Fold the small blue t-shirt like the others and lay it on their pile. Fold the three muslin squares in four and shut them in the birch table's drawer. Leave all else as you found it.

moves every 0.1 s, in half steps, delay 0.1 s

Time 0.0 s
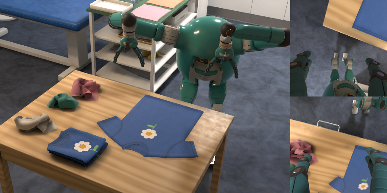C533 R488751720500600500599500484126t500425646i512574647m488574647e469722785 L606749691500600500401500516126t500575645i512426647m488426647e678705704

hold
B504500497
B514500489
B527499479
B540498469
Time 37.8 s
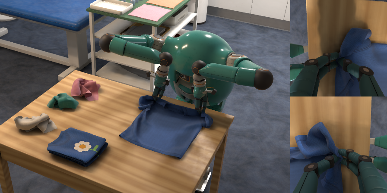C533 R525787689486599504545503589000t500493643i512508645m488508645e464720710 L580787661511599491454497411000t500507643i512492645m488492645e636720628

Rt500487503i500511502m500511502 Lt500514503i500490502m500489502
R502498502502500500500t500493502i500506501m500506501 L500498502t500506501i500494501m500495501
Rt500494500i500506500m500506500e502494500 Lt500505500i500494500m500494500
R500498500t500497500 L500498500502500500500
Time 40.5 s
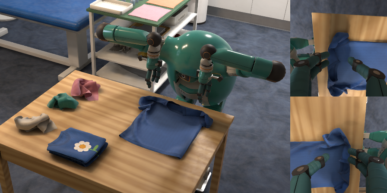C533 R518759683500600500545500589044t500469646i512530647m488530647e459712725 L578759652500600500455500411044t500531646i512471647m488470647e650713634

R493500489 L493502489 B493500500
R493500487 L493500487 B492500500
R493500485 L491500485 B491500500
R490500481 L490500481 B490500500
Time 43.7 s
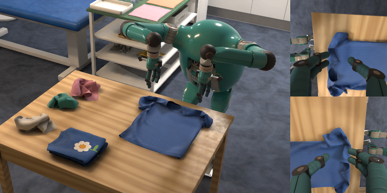C533 R518759682500600501545499589044t500469646i512530647m488530647e488717747 L578759651500600500455500411044t500531646i512471647m488470647e649718667

R497500494 L496500494
R498500498 B499500500
hold
hold
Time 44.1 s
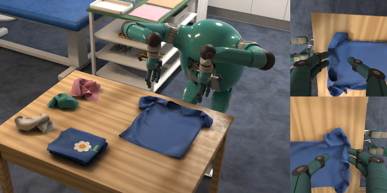C533 R518759682500600501545499589044t500469646i512530647m488530647e489717747 L578759651500600500455500411044t500531646i512471647m488470647e649718668

R498510504504494500500t500499500m500501500 L502510502504504498500t500501500i500499500
R497520508508488497500t500498500i500502500m500502500 L504520502506510496500t500502500i500498500m500499500
R493532511512482497500 L506532501509518493500
R491540515514476497500t500498500i500502500m500502500 L508540503513522491500t500502500i500498500m500498500
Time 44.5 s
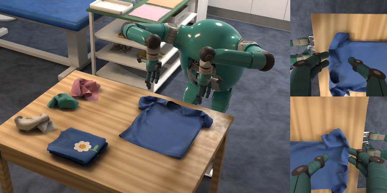C533 R517763683501600506538494592046t500468646i512531647m488531647e488720747 L579763652503600504449505414046t500532646i512469647m488469647e648720667

R491546517516474495500 L510544503515522489500
R491546517518474494500t500498500i500502500m500502500 L510546503513522489500t500502500i500498500m500498500
R489544517518474496500 L508546505513524489500
R491542517516474497500i500502500m500502500e501512492 L508544505513524489500t500502500i500498500m500498500e484512499
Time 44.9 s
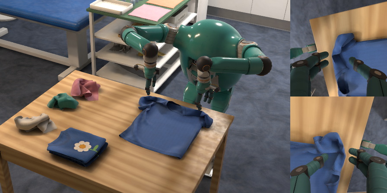C533 R515772688502598518519481596050t500466646i512533647m488533647e488725745 L581772653513598513436518425049t500534646i512468647m488467647e645725666

R493536513514480497500t500499500e504504496 L506534503511518493500
R495524510510486497500e504500496 L504524502508512495500
R496512504504492498500e502498498 L504514500504508498500
Re500498500
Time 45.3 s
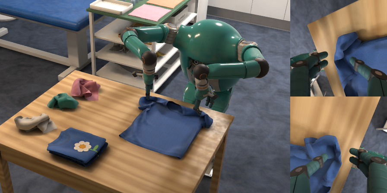C533 R514778690502597526507474596051t500465646i512534647m488534647e488726744 L582778653519597518429526434052t500535646i512466647m488466647e643727665

R500500500500500500500 L500500502500500500500
hold
R500502500 L500502500
R500510502 L500508500
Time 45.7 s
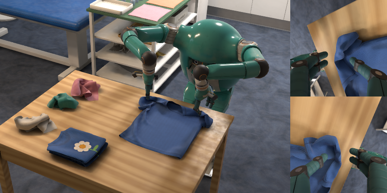C533 R514778690502597526507474596052t500465646i512534647m488534647e488726744 L583778653519597518429526434052t500535646i512466647m488466647e643727665

R500520502 L502518500t500499500
R498530502 L504530502
R498536504t500501500i500499500m500499500 L504538502i500501500m500501500
R498536504 L504536502
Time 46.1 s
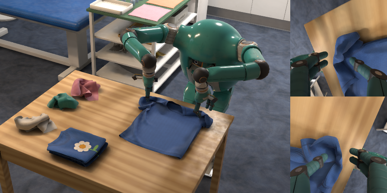C533 R514784690502597526507474596051t500465646i512534647m488534647e487728745 L583784654519597518429526434051t500534646i512467647m488466647e644730665

R498528504t500503500i500497500m500497500 L502526502
R500518502t500507498i500495499m500495499 L502516502t500493499i500505499m500505499
R500508502t500503500i500497500m500497500 L502510502t500496500i500504500m500504500
R500504502t500505499i500496499m500496499 Lt500494499i500505499m500505499
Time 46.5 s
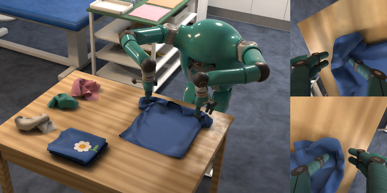C533 R514788691502597526507474596043t500470645i512530646m488530646e486730745 L583788654519597518429526434045t500531645i512469646m488469647e644731664

Rt500513497i500490498m500490498 L502502502t500486497i500511498m500512498
R500502502t500501500i500499500m500499500 L502502502t500499500i500501500m500501500
R500502502t500509498i500492499m500492499 Lt500490498i500508499m500508499
Rt500496502i500501501m500501501 L500502500t500494499
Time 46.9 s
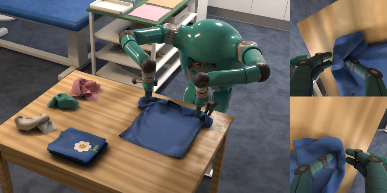C533 R514789691502597526507474596031t500477644i512524645m488524646e486730745 L584789654519597518429526434030t500523644i512476646m488476646e645732664

Rt500503500i500498500m500498500 Lt500496499i500504499m500504499
Rt500508498i500494499m500494499 Lt500498500i500503500m500503500
Rt500517494i500488497m500487497 Lt500500501i500501501m500501501
R500502500t500520492i500484495m500484495 Lt500499500i500502500m500502500
